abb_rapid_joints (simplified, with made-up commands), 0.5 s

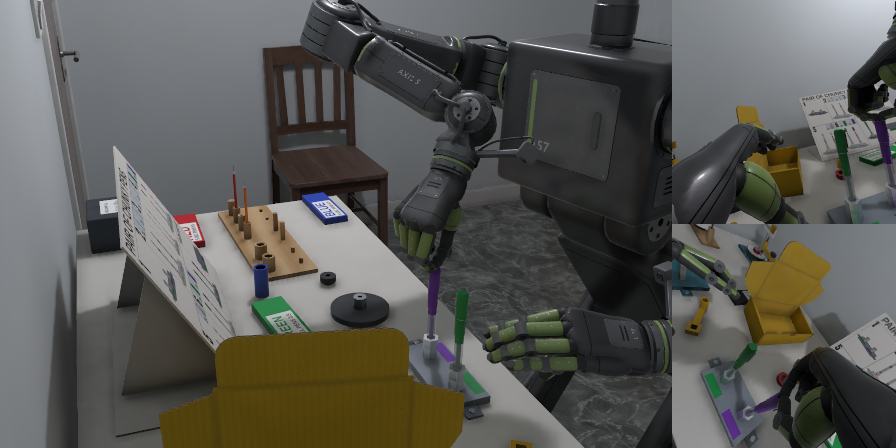R joints 109 18 -108 127 58 -74 102, 378 17 154, 1 1 -100, 96 27 1, 0, tips 17 39 105, 20 50 106, 7 43 69, -10 41 61, -21 40 55. L joints -14 13 23 127 83 -57 -26, 396 201 122, 42 -67 -61, -74 14 -66, 96, tips 15 12 123, 21 -106 124, 4 -106 125, -13 -107 122, -28 -104 102. Torso joints 394. Base. Camera 967 656 600, -51 -76 -40, -83 56 -1
T_ROB_R: MoveAbsJ [108.9,18.1,-107.9,127.4,58.4,-73.8,102.5], v10, fine, tool0;
T_ROB_R: g_MoveTo 0.0;
T_ROB_R: Set_thumb [17.3,39.1,105.1];
T_ROB_R: Set_index [19.9,50.1,106.4];
T_ROB_R: Set_middle [6.7,43.3,68.9];
T_ROB_R: Set_ring [-9.9,40.9,61.2];
T_ROB_R: Set_little [-21.5,40.2,55.1];
T_ROB_L: MoveAbsJ [-14.4,13.4,23.0,127.2,82.9,-57.4,-26.4], v10, fine, tool0;
T_ROB_L: g_MoveTo 96.0;
T_ROB_L: Set_thumb [15.0,12.0,123.1];
T_ROB_L: Set_index [21.1,-105.7,124.2];
T_ROB_L: Set_middle [4.0,-106.2,125.3];
T_ROB_L: Set_ring [-12.6,-106.9,121.5];
T_ROB_L: Set_little [-28.1,-104.4,102.2];
Set_torso [393.5];
Set_base [0.0,0.0,0.0];

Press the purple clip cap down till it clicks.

T_ROB_R: MoveAbsJ [106.9,17.6,-109.6,127.3,55.9,-73.6,103.2], v20, fine, tool0;
T_ROB_R: g_MoveTo 0.1;
T_ROB_R: Set_thumb [20.5,60.3,91.6];
T_ROB_R: Set_index [23.4,32.1,92.9];
T_ROB_R: Set_middle [6.7,43.3,65.5];
T_ROB_R: Set_ring [-9.9,42.3,57.5];
T_ROB_R: Set_little [-21.4,41.3,53.1];
T_ROB_L: MoveAbsJ [-14.2,13.4,22.9,127.1,82.8,-57.4,-26.3], v10, fine, tool0;
